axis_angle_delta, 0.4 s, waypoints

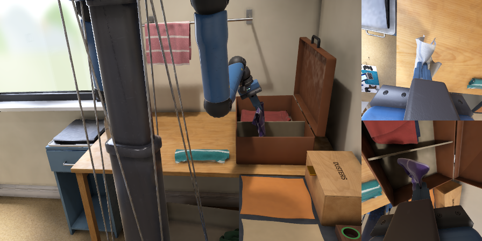R 460 -313 1001, 9 -42 -90, 19 -89 43, 3. L 426 478 933, 1 -5 -100, 21 -98 5, 3. Base. Camera -895 -507 1516, 85 37 -38, 37 -93 -8

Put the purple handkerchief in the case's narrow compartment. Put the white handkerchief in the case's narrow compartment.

right position: -0.6 2.7 -9.1; rotation: 0.98 0.19 -0.01 18.8; gripper: 0.4
left position: 0.0 0.0 0.0; gripper: 0.0
base: 0.0 0.0 0.0
